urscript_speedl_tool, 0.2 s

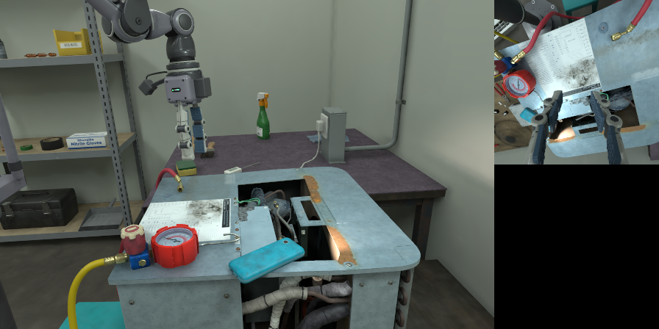R -118 189 659, 4 100 -6, 30 4 95, 45. Camera 332, -2 33 94, 100 5 0

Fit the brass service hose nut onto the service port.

speedl(in_tool([0.155, 0.126, 0.090, -0.02, 0.09, 1.73]), a=5)
rq_move(153)
